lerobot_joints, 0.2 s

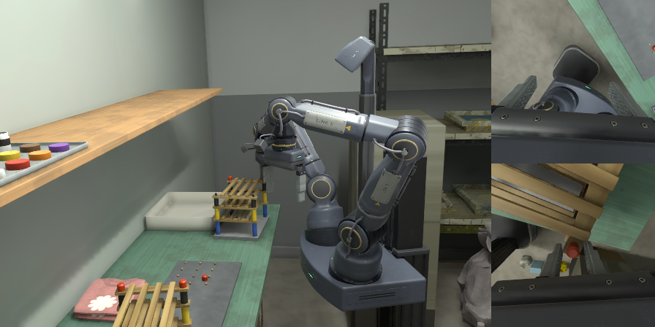R joints 17 21 -68 85 17 67 -90, 203 -630 205, 0 0 -100, 10 -100 0, 33. L joints -54 -12 -27 95 -23 104 54, 297 241 410, 0 0 -100, 50 -87 0, 110. Torso joints 566. Base. Camera 556 1429 793, -13 -96 -24, -99 14 -4
{"right_j1.pos": 17.2, "right_j2.pos": 20.5, "right_j3.pos": -67.7, "right_j4.pos": 85.4, "right_j5.pos": 17.1, "right_j6.pos": 66.5, "right_j7.pos": -89.8, "right_grip.pos": 30, "left_j1.pos": -53.9, "left_j2.pos": -11.7, "left_j3.pos": -26.6, "left_j4.pos": 95.5, "left_j5.pos": -23.4, "left_j6.pos": 103.7, "left_j7.pos": 54.2, "left_grip.pos": 100, "t1.pos": 565.9, "forward.pos": 0.0, "left.pos": 0.0, "turn_left.pos": 0.0}

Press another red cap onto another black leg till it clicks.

{"right_j1.pos": 16.0, "right_j2.pos": 19.5, "right_j3.pos": -68.4, "right_j4.pos": 84.6, "right_j5.pos": 15.9, "right_j6.pos": 67.9, "right_j7.pos": -88.9, "right_grip.pos": 30, "left_j1.pos": -53.9, "left_j2.pos": -11.8, "left_j3.pos": -26.6, "left_j4.pos": 95.5, "left_j5.pos": -23.4, "left_j6.pos": 103.7, "left_j7.pos": 54.2, "left_grip.pos": 100, "t1.pos": 566.0, "forward.pos": 0.0, "left.pos": 0.0, "turn_left.pos": 0.0}
